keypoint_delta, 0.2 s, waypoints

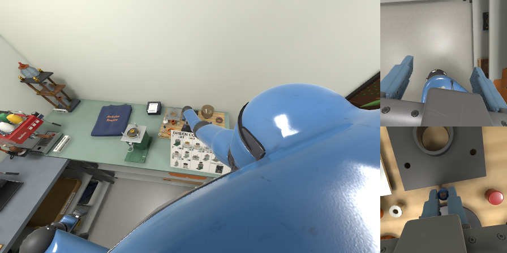R -11 887 668, 4 96 29, 99 0 -13, 16. L -517 716 -39, -32 94 12, 37 1 93, 94. Base. Head -38 55. Camera 1729, 0 82 57, 100 0 0

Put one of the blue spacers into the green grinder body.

R487472498505502493489502499 L500500500 B500500500
